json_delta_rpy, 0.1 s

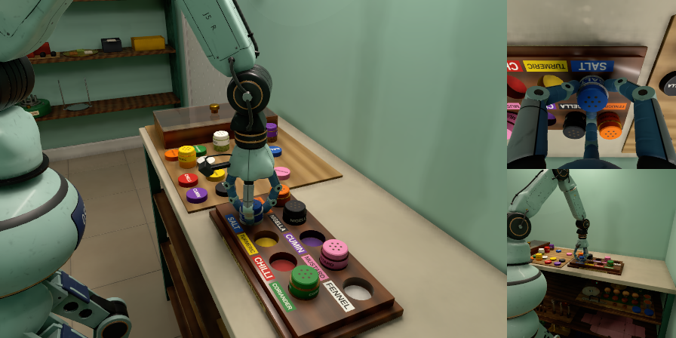R 391 -183 56, 1 0 -100, 50 87 0, 41, tips 0 -27 145, 26 14 146, -25 14 146. Base. Camera 136 -768 494, 36 81 -47, 91 -40 0

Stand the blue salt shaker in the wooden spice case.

{"arm": {"position": {"x": 0.1, "y": -0.1, "z": -1.4}, "grip": 0.00}}
